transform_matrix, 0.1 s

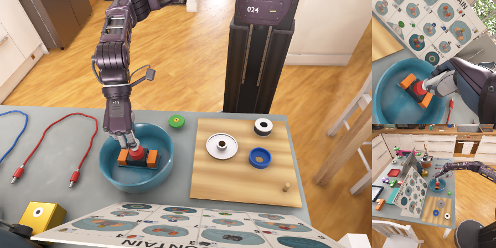R 645 -238 969, 1 0 -100, 94 34 1, 11, tips 13 26 104, 19 50 105, 5 50 105, -8 34 48, -18 34 43. Base. Camera 922 28 1433, -60 -25 -76, -32 95 -6
matrix: -0.340 0.941 0.006 0.645 0.941 0.340 0.005 -0.238 0.002 0.007 -1.000 0.969; gripper: 0.011; thumb: 0.013 0.026 0.104; index: 0.019 0.050 0.105; middle: 0.005 0.050 0.105; ring: -0.008 0.034 0.048; little: -0.018 0.034 0.043
base: 0.000 0.000 0.000

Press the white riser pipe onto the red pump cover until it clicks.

matrix: -0.340 0.941 0.006 0.645 0.941 0.340 0.005 -0.238 0.002 0.007 -1.000 0.962; gripper: 0.000; thumb: 0.015 0.043 0.099; index: 0.019 0.040 0.102; middle: 0.004 0.043 0.102; ring: -0.008 0.034 0.047
